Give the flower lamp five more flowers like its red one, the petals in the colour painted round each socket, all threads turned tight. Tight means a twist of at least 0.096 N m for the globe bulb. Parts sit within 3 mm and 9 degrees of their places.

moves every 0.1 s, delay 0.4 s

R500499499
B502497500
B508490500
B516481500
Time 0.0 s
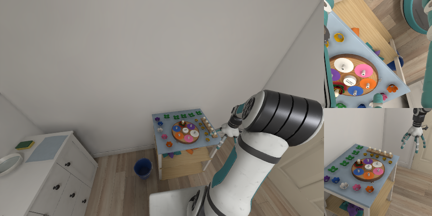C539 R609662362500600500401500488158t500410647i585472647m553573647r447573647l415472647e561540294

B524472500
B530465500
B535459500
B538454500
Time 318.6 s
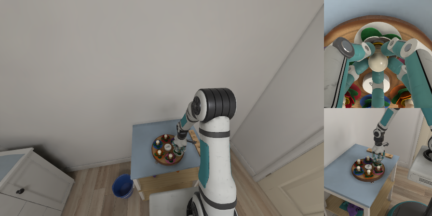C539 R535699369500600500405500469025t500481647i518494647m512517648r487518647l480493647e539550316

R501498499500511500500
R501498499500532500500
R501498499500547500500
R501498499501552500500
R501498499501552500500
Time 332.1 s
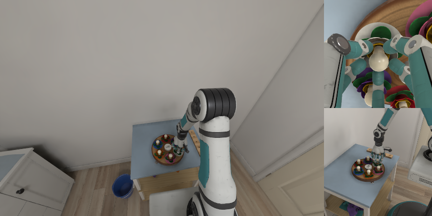C539 R535700369500600500409500542034t500475646i524492646m514520646r485521647l476492646e539550316

R500499500500482500500
hold
hold
hold
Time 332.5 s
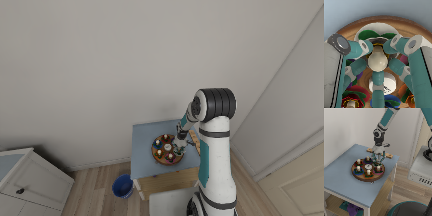C539 R535700369500600500404500472034t500475646i524492646m514520646r485521647l476492646e539550316

hold
R501500499
R501501499
hold
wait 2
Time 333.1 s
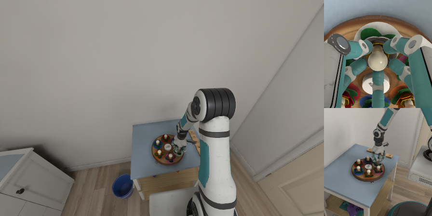C539 R535700369501600500405500469034t500475646i524492646m514520646r485521647l476492646e539550316

Rt500503500i497501500m498497500r502497500l502501501
Rt500505500i496501500m497496500r503495500l505502501
Rt500505500i496501500m497496500l504502500
Rt500505500i495501500m497496500l506502500
Rt500504500i495501500m500499500r500499499l506502500
Rt500501500i497501500m499499499r502498499l502501499
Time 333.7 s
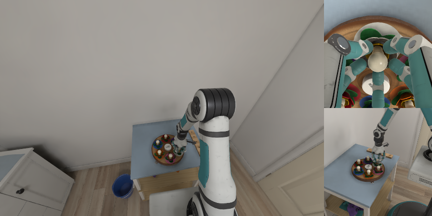C539 R535700369501600500405500469031t500477647i523493646m514519647r486519647l477492647e539550316

Rt500503497i496501497m496494496r505493496l506502496
Rt500507496i492503495m492490494r508489494l510503493
Rt500509496i490504494m491488493r509487493l513504493
Rt500507497i492503496m493491495r507490495l511504495
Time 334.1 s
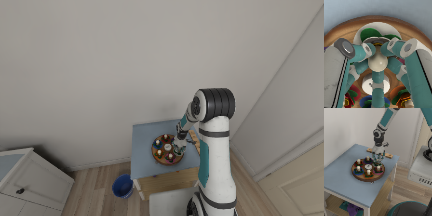C539 R535700369501600500405500469025t500481647i518494647m512517647r487518647l481493648e539550316

R501498499500511501500t500505498i494502497m494493496r505492496l508503496
R501498499500533501500t500505497
R501498499500548500500r506492495
R501498499500552500500t500506497m494492495r506491495l509503495
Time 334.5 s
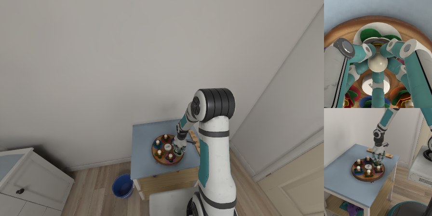C539 R535700369501600500405500469022t500482646i517494646m511515646r488516647l481494646e539550317

R501498499501552500500t500507497i493503496m493491494r507490494l511504494
R501498499500552500500t500508496i491504495m492490493r507489493
R501498499500552500500m491490493r507488493l512504494
R501498499500553500500
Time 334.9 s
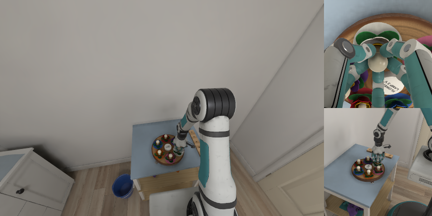C539 R535700369500600500402500521023t500482646i517494646m512516647r488517647l481494647e539550316

R501498499500553500500l512503494
R502498499500552500500
R502498499500552500500
R502498499500553500500
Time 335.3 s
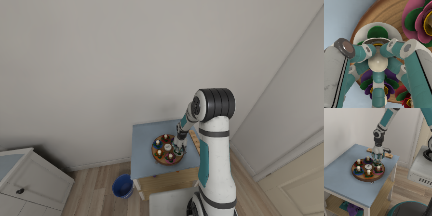C539 R535700369500600500447500585022t500482646i517494646m512515646r489517647l482494646e539550316

R502498499500553500500
R502498499500552500500
R502498499500552500500
R502498499500552500500
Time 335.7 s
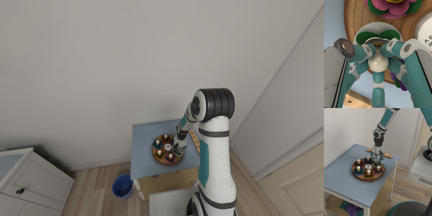C539 R535700369500600500525500597022t500482646i518494646m512515646r489517647l482494646e539550317

R502498499500553500500
R502498499500553500500m490491494r505489494l511504494
R502498499500552500500
R501498499500552500500
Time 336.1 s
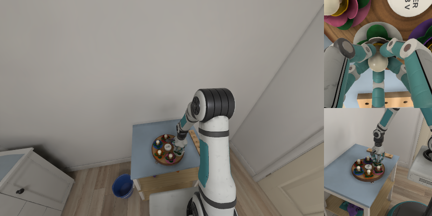C539 R535700369500600500587500549022t500482646i518494646m512515646r489516647l482493646e539550317

R501498499500548500500i491507495m489493494
R502498499500540500500i492508495m488494494r503487494l512501494
R502497498500534500500i493510495m486496494r501486494l513498494
R501496499500533500500l514496493
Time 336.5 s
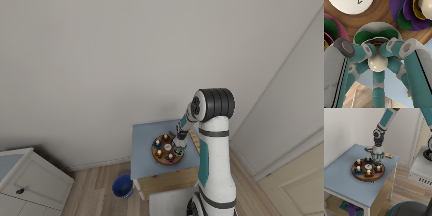C539 R535701369500600500596500472022t500481646i517492646m513514646r490516646l482494647e539550317

R501496499500533500500i493510495m487497495r499487495l514494494
R501496499501532500500
R501496500501525500500m491494495l514493494
R501496500500512500500t501510495m493493495r501490496
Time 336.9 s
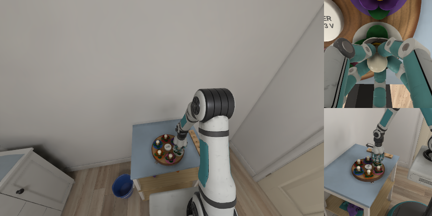C539 R535701369500600500564500423020t500481646i517492646m511513646r492516646l481498646e539550317

hold
hold
R501499499
Ri491505495m495492495l511501495
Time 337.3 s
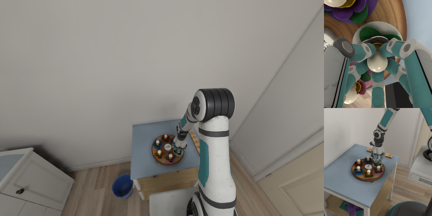C539 R535701369500600500529500404020t500481647i518495646m508515646r490514646l482494646e539550317

Ri491504495l510504495
Ri491503495m496491495r504492496l509505495
Rt500508496i492502496m496493496r503493497l508504496
Rt500503498i497501498m498497498r501497498l503501498
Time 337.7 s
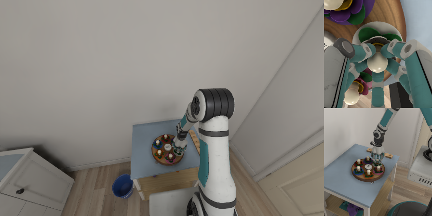C539 R535701369500600500528500404020t500481646i518496646m509515646r488513646l484490646e539551317

Rt500499500i500501500m499500500r499500500l500499500
Ri501500500m500501500r500501500l500499500
Rr499501500l499500500
Rt500499500i501500500m501501500
Rt500498500i502500500m502502500r499502500l498499500
Rt500494500i506498500m504505500r497505500l494499500
Rt500491500i509496500m507508500r495509500l490500500
Ri508496500r495509500l491500500
Rm505505500r497506500l494501500
hold
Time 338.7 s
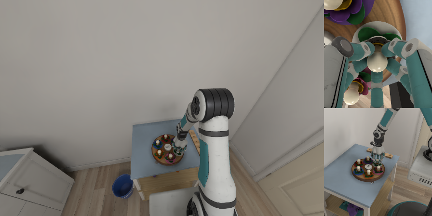C539 R535701369500600500528500404026t500478647i520495646m511517646r487515647l481489647e539550317

Rl498501500
R501494500
R501488500
R501480500
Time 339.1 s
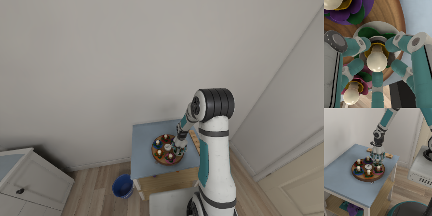C539 R535701369500600500528500404044t500470647i529491646m517524646r482524646l472490646e539550317

R501474500
R501470496
R502467492
R503466487
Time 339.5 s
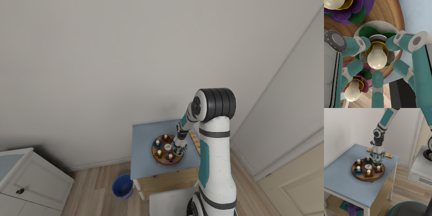C539 R535698369500600500528500404046t500469647i529491646m518525646r482525646l470490646e539548313

R504467482
R504471479
R504476481
R503483486
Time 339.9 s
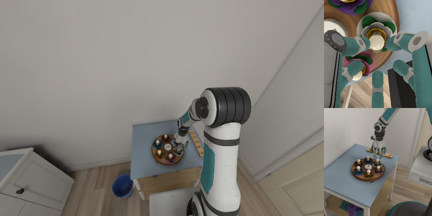C539 R536684367500600500528500404046t500469647i529491646m518525646r482525646l470490646e540541301

R502489491
R501494496
hold
hold
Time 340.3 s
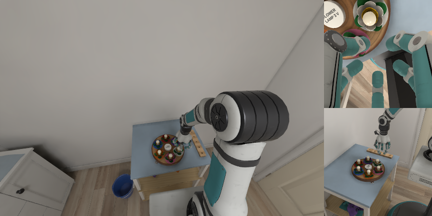C539 R537672359500600500528500404046t500469647i529491646m518525646r482525646l470490646e541536287

hold
R501499499
hold
hold
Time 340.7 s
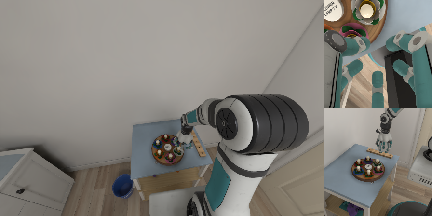C539 R537670357500600500528500404046t500469647i529491646m518525646r482525646l470490646e541536285

hold
hold
hold
hold
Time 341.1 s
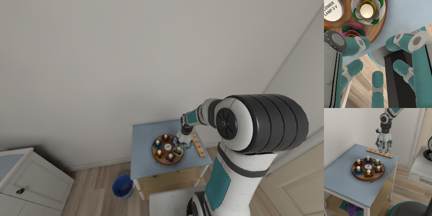C539 R537670357500600500528500404046t500469647i529491646m518525646r482525646l470490646e541536285

hold
hold
hold
hold
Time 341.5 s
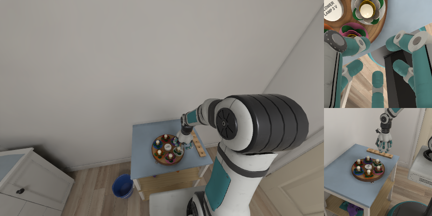C539 R537670357500600500528500404046t500469647i529491646m518525646r482525646l470490646e541536285

done
